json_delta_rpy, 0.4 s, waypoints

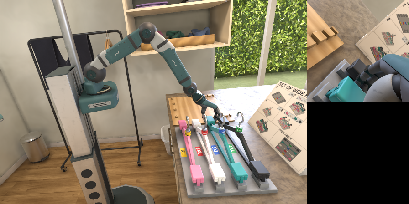R 649 -163 85, 0 -7 -100, 98 -20 1, 40, tips 16 19 124, 21 73 126, 4 75 125. Base. Camera 169 -946 603, 18 90 -39, 97 -24 -10

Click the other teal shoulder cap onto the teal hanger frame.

{"arm": {"position": {"x": 0.0, "y": -0.2, "z": -10.9}, "rotation": {"roll": -0.1, "pitch": 0.0, "yaw": 0.0}, "grip": 0.26, "thumb": {"thumb_x": 0.4, "thumb_y": 4.6, "thumb_z": -0.7}, "index": {"index_x": -0.4, "index_y": -5.2, "index_z": -0.7}, "middle": {"middle_x": 0.0, "middle_y": 0.1, "middle_z": 0.0}}, "base": {"forward": -0.2, "left": 0.0, "turn_left": 0.0}}
